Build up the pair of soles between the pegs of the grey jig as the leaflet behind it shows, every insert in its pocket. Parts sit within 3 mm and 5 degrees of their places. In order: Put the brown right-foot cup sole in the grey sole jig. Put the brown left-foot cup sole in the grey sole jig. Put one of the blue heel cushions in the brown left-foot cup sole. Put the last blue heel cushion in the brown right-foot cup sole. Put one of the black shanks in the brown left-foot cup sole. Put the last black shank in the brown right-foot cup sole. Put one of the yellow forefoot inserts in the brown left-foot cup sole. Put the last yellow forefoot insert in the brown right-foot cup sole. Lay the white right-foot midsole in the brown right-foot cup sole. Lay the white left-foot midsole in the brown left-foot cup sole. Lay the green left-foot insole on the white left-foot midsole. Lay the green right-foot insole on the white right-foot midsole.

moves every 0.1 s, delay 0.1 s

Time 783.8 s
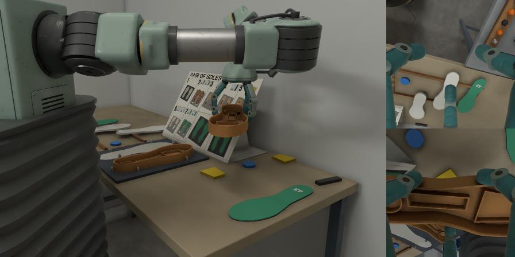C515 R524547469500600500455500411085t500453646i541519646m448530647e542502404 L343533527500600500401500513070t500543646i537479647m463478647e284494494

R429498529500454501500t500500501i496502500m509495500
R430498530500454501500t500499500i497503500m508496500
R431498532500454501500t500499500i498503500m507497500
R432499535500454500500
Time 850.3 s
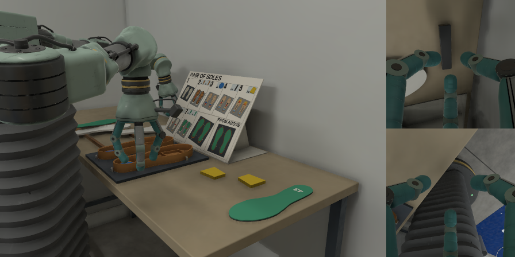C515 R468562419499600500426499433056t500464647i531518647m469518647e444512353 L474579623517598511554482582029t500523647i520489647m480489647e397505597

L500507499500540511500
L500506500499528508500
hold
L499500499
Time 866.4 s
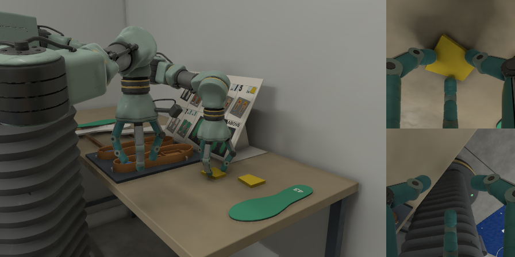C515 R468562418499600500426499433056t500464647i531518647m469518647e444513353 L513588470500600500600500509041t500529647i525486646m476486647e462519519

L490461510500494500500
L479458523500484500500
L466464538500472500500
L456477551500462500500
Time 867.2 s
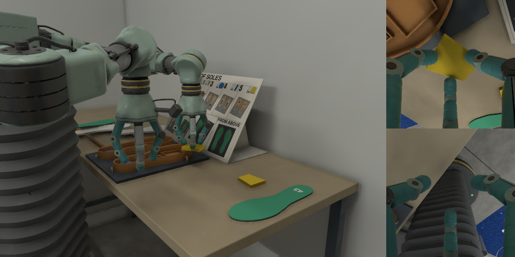C515 R468562419500600500426499433056t500464647i531518647m469518647e444513353 L493575493501600500576500565040t500529647i524487646m476486647e453516552

L448499560500450501500e456516558
L448500559500450501500
L448500559500451501500
L448501558500454501500
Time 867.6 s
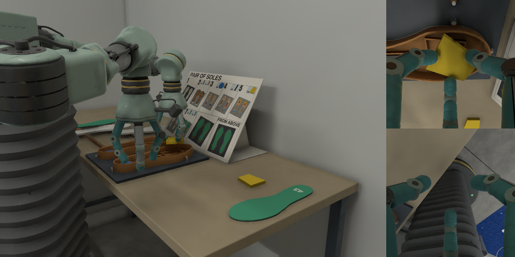C515 R468562419500600500426499433056t500464647i531518647m469518647e444513353 L478575512500600499532500595040t500529647i524487646m476486647e438520570

L450504556501459501500
L458510546501470501500
L469516535501482501500
L481514520500491500500
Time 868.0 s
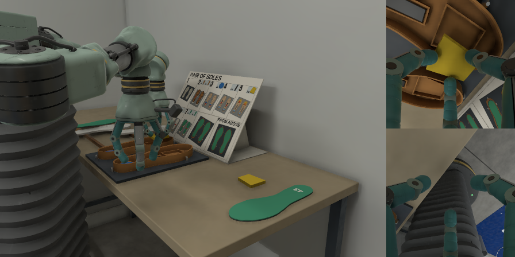C515 R468562419500600500426499433056t500464647i531518647m469518647e444513353 L464577528500600500495500600040t500529647i524487646m476486647e422521583

hold
L496503503500499500500
hold
hold
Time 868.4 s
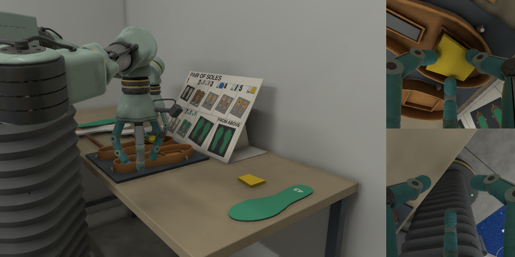C515 R468562419499600500426499433056t500464647i531518647m469518647e444513353 L462580530500600500492500600040t500529647i524487646m476486647e418522585

hold
L499498499
hold
L499500498
L499505497501499499500
L498507497
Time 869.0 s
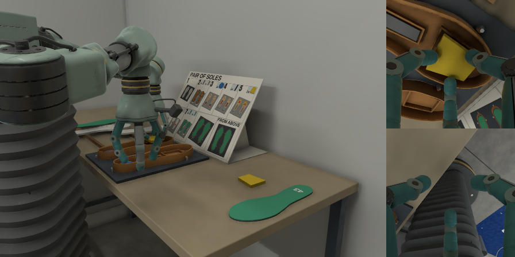C515 R468562419500600500426499433056t500464647i531518647m469518647e444513353 L462580530500600500492500600040t500529647i524487646m476486647e418522585

hold
L499502499500499499500
L499499499
hold
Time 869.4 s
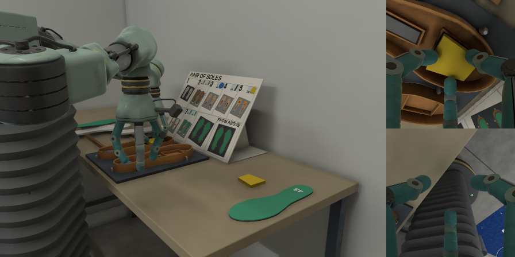C515 R468562419500600500426499433056t500464647i531518647m469518647e444513353 L462582530500600500491500600040t500529647i524487646m476486647e418523585

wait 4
L499499499
hold
hold
L500500498
L500501498
L500503498
L499505499
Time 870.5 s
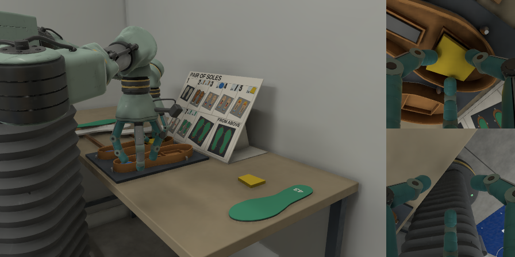C515 R468562419500600500426499433056t500464647i531518647m469518647e444513353 L462583529501600500491500600040t500529647i524487646m476486647e418523585

L499506499
L498505500
hold
L499501499
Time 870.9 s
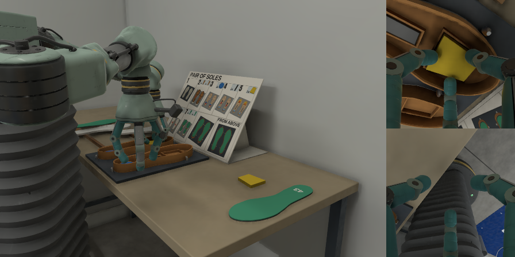C515 R468562419500600500426499433056t500464647i531518647m469518647e444513353 L462585529501600500491500600040t500529647i523487646m476486646e418524585

hold
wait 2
L499497500
hold
hold
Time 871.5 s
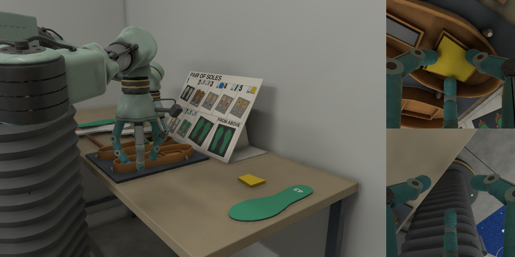C515 R468562419500600500426499433056t500464647i531518647m469518647e444513353 L462585529501600500491500600040t500529647i523487646m476486646e418524585

hold
L499499500
L499500500
hold
L499500499
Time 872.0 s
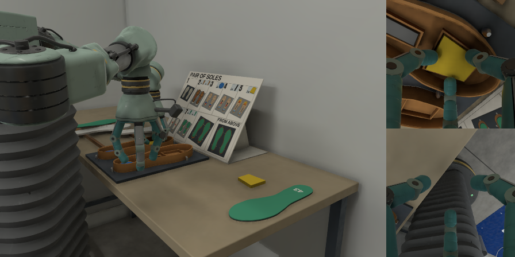C515 R468562419500600500426499433056t500464647i531518647m469518647e444513353 L462585530501600500491500600040t500529647i523487646m476486646e418524585

hold
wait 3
Lt500497499i498501499m504503499
Lt500500499i501499500m499500500
Lt500503500i504497501m496499500
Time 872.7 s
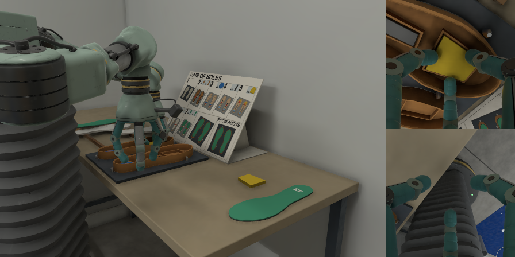C515 R468562419500600500426499433056t500464647i531518647m469518647e444513353 L462585530501600500491500600040t500529647i524487646m476485647e418525585

Lm496498500
hold
Li503498500
L499495500
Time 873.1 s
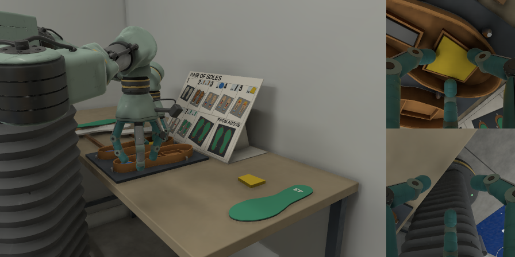C515 R468562419500600500426499433056t500464647i531518647m469518647e444513353 L462585529501600500491500600047t500532647i526485647m473484647e418525585

L499489500i503498500
L499477499i501500500
L498467499
L498471499
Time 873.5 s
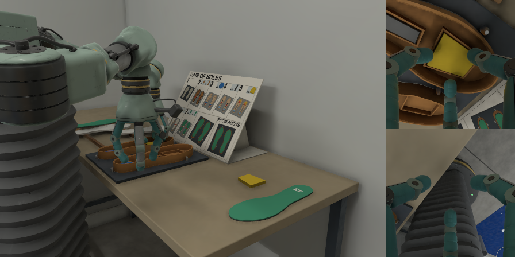C515 R468562419499600500426499433056t500464647i531518647m469518647e444513353 L462580530501600500491500600049t500532647i529484647m472484647e418522585

Li499500500
L499492499
hold
L499498499
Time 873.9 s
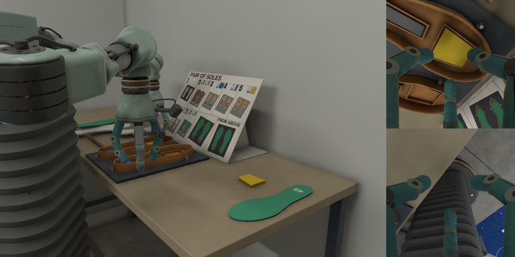C515 R468562419500600500426499433056t500464647i531518647m469518647e444513353 L462576529501600500491500600048t500532647i528484646m472484647e419520585

hold
L498496499t500504500i503498500m496498500
L497484497t500511500i509495500m490495500
L495471495i509495500m491495500
L493461493
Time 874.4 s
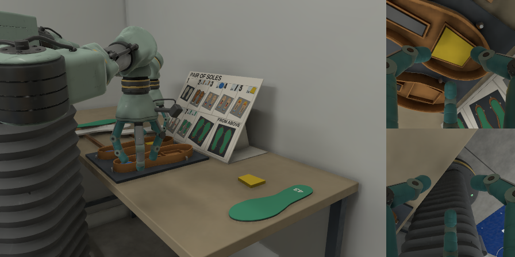C515 R468562419499600500426499433056t500464647i531518647m469518647e444513353 L461573529501600500491500600064t500541647i534480647m465480647e419519585

L492460492
L493470494
L495482496
hold
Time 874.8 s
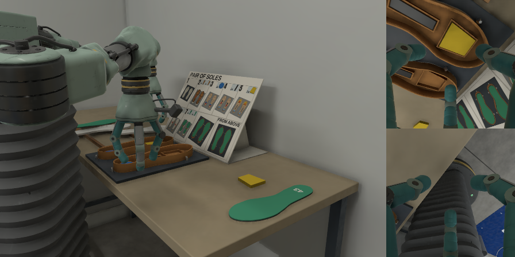C515 R468562419500600500426499433056t500464647i531518647m469518647e444513353 L459563527501600500491500600070t500543647i537479647m463479647e421515585

hold
L499498499
L499498499499500500500
hold
hold
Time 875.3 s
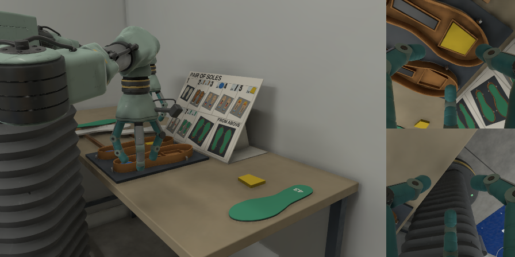C515 R468562419499600500426499433056t500464647i531518647m469518647e444513353 L459562527501600500491500600070t500543647i537479647m463479647e421515585

hold
hold
B501498507
B503494519
B505489534
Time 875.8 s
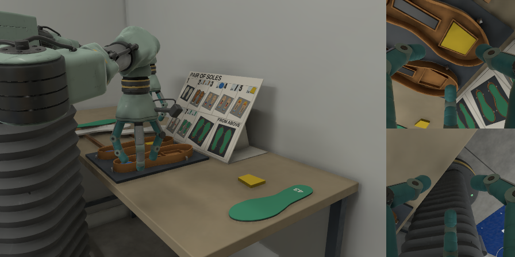C515 R468562420500600500427499432056t500464647i531518647m469518647e446513354 L459562528501600499490501599070t500543647i537479647m463479647e418515586

B507485547
B509482558
B510479568
B511476575
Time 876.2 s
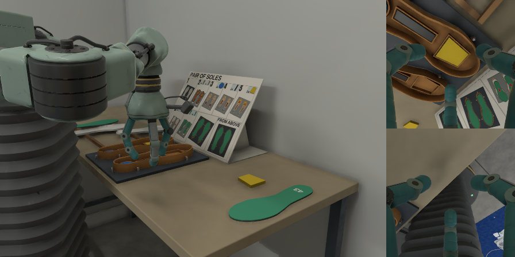C515 R475562428500600500437499422056t500464647i531518647m469518647e464513362 L450562534501600500476501597070t500543647i537479647m463479647e401515586

L499499500 B512475579
B513475581
B513476579
B512477575
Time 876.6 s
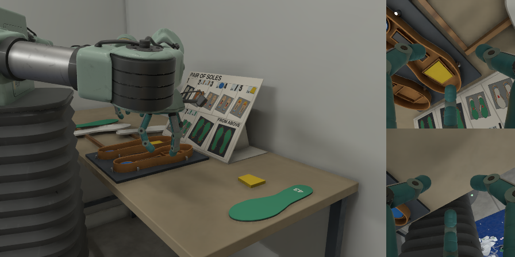C515 R483562444500600500456499410056t500464647i531518647m469518647e487513377 L435562542501600500455501589070t500543647i537479647m463479647e375515582

B510479568
B508481559
B507485547
B505489534
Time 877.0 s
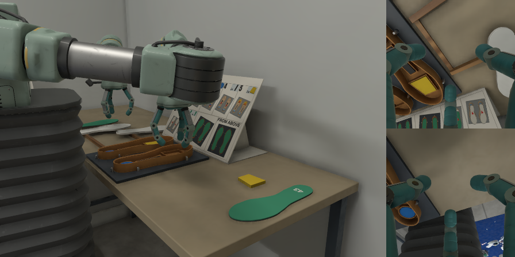C515 R486562459500600499473499404056t500464647i531518647m469518647e502512392 L422562546501600500440501580070t500543647i537479647m463479647e357515575

B503494520
hold
hold
hold
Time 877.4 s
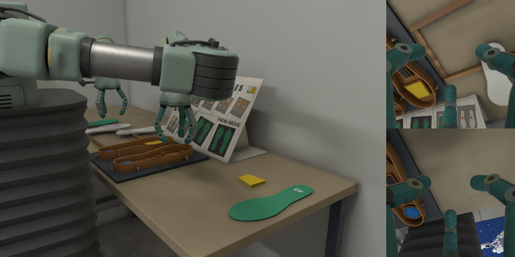C515 R487562463500600499478499402056t500464647i531518647m469518647e504512396 L418562547501600500436501577070t500543647i537479647m463479647e353515573

hold
hold
hold
R515503497500501500500
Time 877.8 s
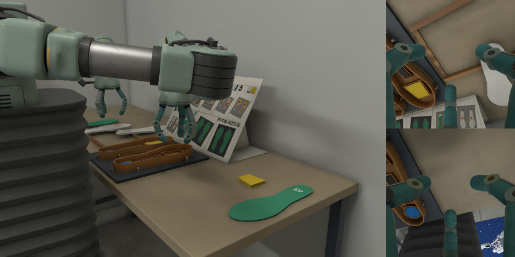C515 R487562463500600499478499403056t500464647i531518647m469518647e504513395 L418562547501600500436501577070t500543647i537479647m463479647e353515573

R530506495500502500500
R548511493500505500500
R559513492500507500500
R565515491500509500500
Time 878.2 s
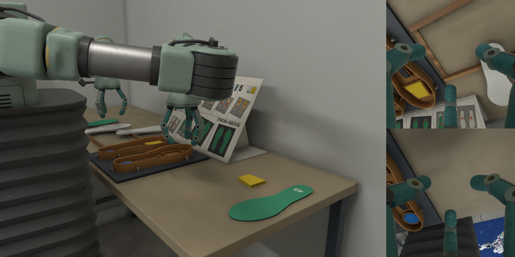C515 R496565462500600499475499403056t500464647i531518647m469518647e505513392 L418562547501600500436501577070t500543647i537479647m463479647e354515573

R567515491501510499500
R567516491501510499500
R567516491501510499500
R565518491500509499500
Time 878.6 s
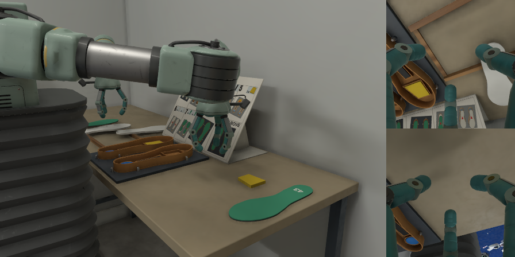C515 R517570459499600500465499406056t500464647i531518647m469518647e504513390 L418562547501600500436501577070t500543647i537479647m463479647e353515573

R561521492500509499500
R547525493
R533526495500504499500
R517520496
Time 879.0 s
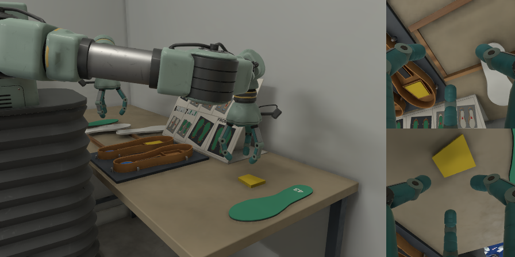C515 R535577457499600500457499410056t500464647i531518647m469518647e504515394 L418562547501600500436501577070t500543647i537479647m463479647e353515573

R508511498
hold
hold
hold
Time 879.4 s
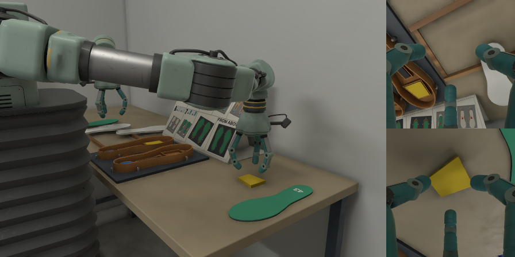C515 R538581456500600499456499410056t500464647i531518647m469518647e504517395 L418562547501600500436501577070t500543647i537479647m463479647e353515573

hold
hold
hold
R498499500
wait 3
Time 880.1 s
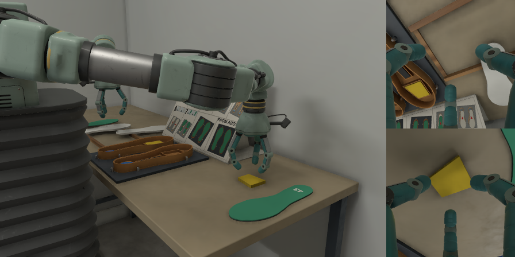C515 R538581457500600499456500410056t500464647i531518647m469518647e504517395 L418562547501600500436501577070t500543647i537479647m463479647e353515573

hold
R499508498
R499518497
R499524497
R500522498e495518505
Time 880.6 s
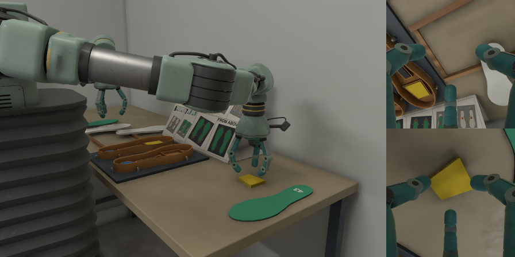C515 R538585456500600499456499410056t500464647i531518647m469518647e503519395 L418562547501600500436501577070t500543647i537479647m463479647e353515573

R500514499501501500500
R499507499
hold
hold
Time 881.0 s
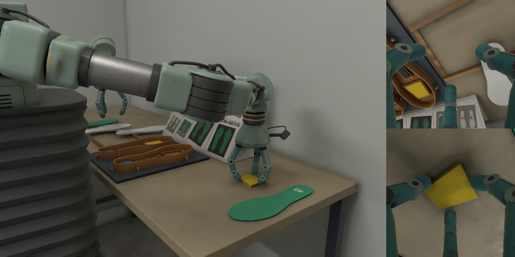C515 R538589456500600500455500410056t500464647i531518647m469518647e502523396 L418562547501600500436501577070t500543647i537479647m463479647e353515573

hold
Rt500504500i496498500m504498500
Rt500512500i490494500m511494500
Ri490494500
Rt500502499i496498499m505497498
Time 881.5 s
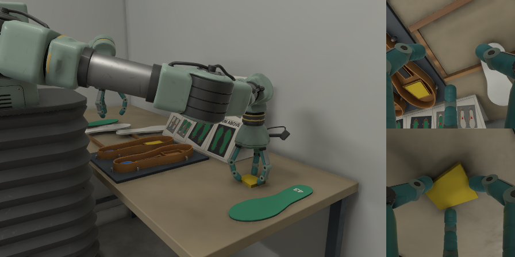C515 R538589456500600500455500410043t500471647i526515647m474515647e502523395 L418562547501600500436501577070t500543647i537479647m463479647e353515573

Rt500504499i494496498m507495497
Rt500504498
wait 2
R500496499
R499490499
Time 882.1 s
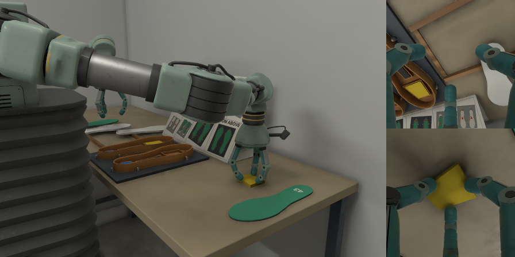C515 R538589456500600500455500410040t500472646i524514647m475514647e502523396 L418562547501600500436501577070t500543647i537479647m463479647e353515573

R497476501500501500500
R492464505500504500500
R478460516500515500500
R463465528500526500500
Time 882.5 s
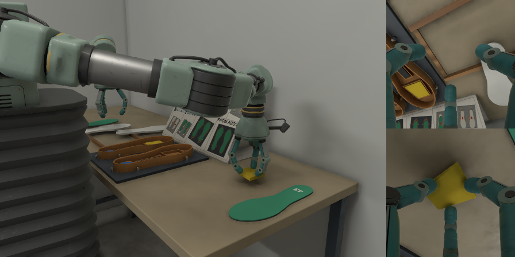C515 R535579459500600500449500414040t500472646i525514647m475514647e503518395 L418562547501600500436501577070t500543647i537479647m463479647e353515573

R451477538500537500500
R445486543500544500500
R442493545500548500500
R441497545500550500500e492508539
